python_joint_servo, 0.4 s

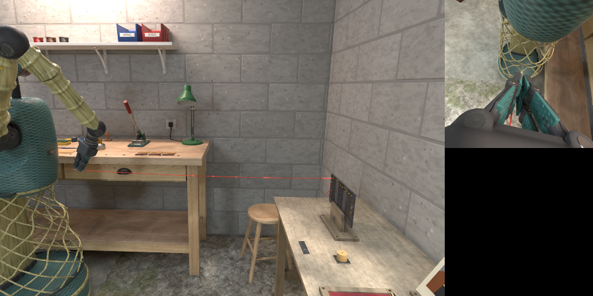R joints 145 23 32 135 -21 -54 53, 390 -85 925, -51 8 -85, 15 99 0, 3. Torso joints 545. Base. Camera 1175 -1426 1326, -4 98 -22, 100 4 0
arm.servo_j([2.533, 0.394, 0.562, 2.349, -0.374, -0.941, 0.924])
arm.gripper.move(0.003)
torso.move(0.545)
base.move(0.000, 0.000, 0.000)

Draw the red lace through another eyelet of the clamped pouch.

arm.servo_j([2.541, 0.392, 0.564, 2.370, -0.369, -0.926, 0.931])
arm.gripper.move(0.000)
